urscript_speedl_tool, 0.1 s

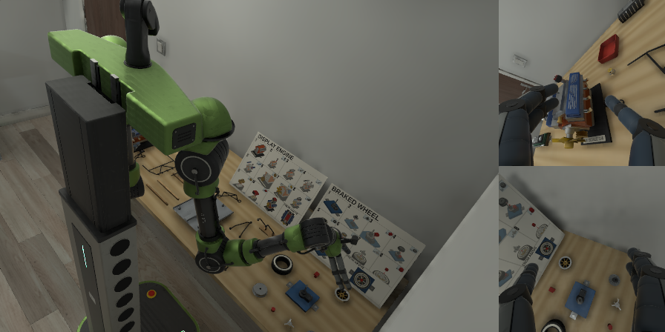R 464 893 711, 62 77 -18, -28 0 -96, 126, tips 0 -75 146, 12 74 147, -12 74 147. L -400 995 1452, 34 33 88, 37 82 -45, 68, tips 0 43 145, 12 -42 147, -12 -42 147. Base. Camera 1153, 10 60 80, 99 -16 0

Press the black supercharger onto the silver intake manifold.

speedl(in_tool([0.001, 0.003, 0.002, 0.00, 0.00, 0.00]), a=5) # right
rq_move(0) # right
set_thumb([0.000, 0.000, 0.000]) # right
set_index([0.000, 0.000, 0.000]) # right
set_middle([0.000, 0.000, 0.000]) # right
speedl(in_tool([0.196, 0.071, 0.101, -0.02, -0.92, -0.68]), a=5) # left
rq_move(116) # left
set_thumb([0.000, 0.000, 0.000]) # left
set_index([0.000, 0.000, 0.000]) # left
set_middle([0.000, 0.000, 0.000]) # left
set_base([0.000, 0.000, 0.00])
